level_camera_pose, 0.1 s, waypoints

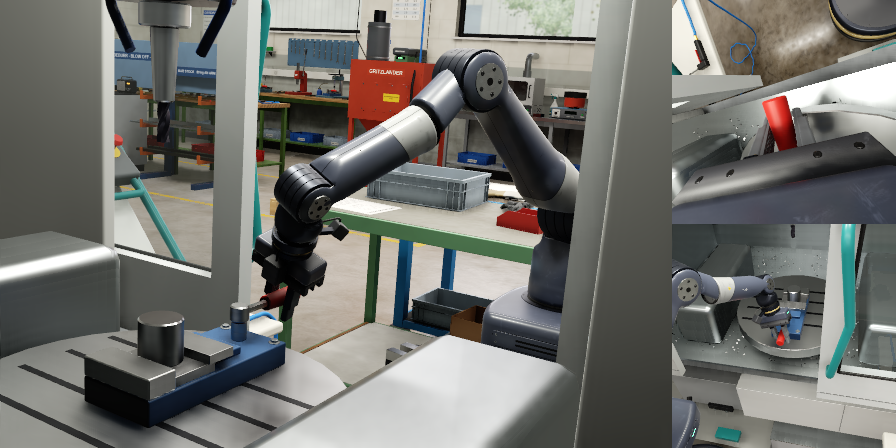R -69 388 1187, -16 90 40, 78 36 -51, 27. Camera 448, 1 20 98, 100 -6 0
R483597547484590540578536449027

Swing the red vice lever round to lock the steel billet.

R484597544484590540579536450048
